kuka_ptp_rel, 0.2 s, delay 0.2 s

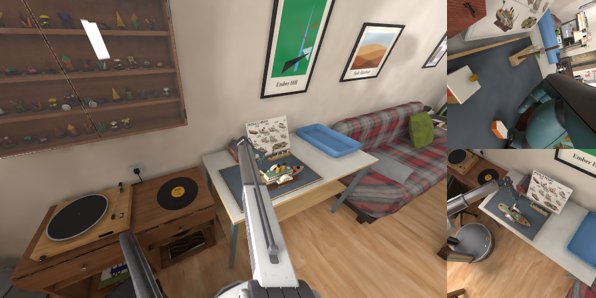R joints 19 86 303 -45 -87 51, 736 -378 81, -46 -11 -88, 23 -97 0, 12, tips 15 26 122, 15 69 123, 6 36 87, -8 31 78, -18 32 70. Torso joints 635. Base. Camera 38 142 812, 77 -26 -58, -32 -95 0

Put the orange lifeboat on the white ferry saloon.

GRIP(11.6)
